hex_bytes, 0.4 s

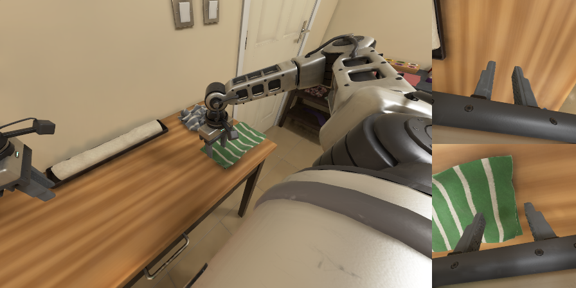R 3 413 377, 1 100 0, -70 1 -71, 60. L -393 326 170, 1 100 0, 63 -1 -78, 26. Base. Head -43 46. Camera 1257, 0 72 70, 100 0 0

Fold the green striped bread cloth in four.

80F7F88378017FD7F7752800800800800800800C2E800800800800800
